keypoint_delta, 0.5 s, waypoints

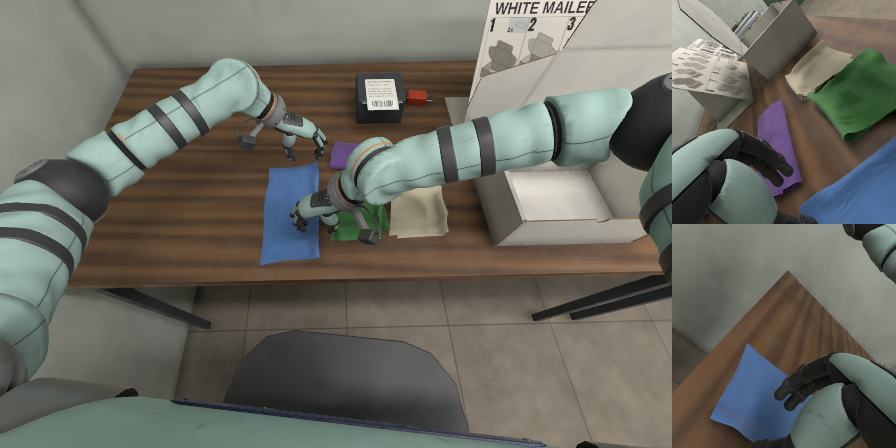R -42 491 252, 0 100 0, -99 0 17, 40, tips 13 13 105, 18 65 106, 3 66 106. L -74 488 431, 0 100 0, -99 0 -17, 40, tips 13 -13 105, 18 -66 105, 3 -66 105. Base. Head 6 54. Camera 564, -1 88 47, 100 1 0

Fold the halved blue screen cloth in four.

R498491554484500468515500530t500499500i500500500m500500500 L419490444519499472482499528t500500500i500500500m500500500 B500500500
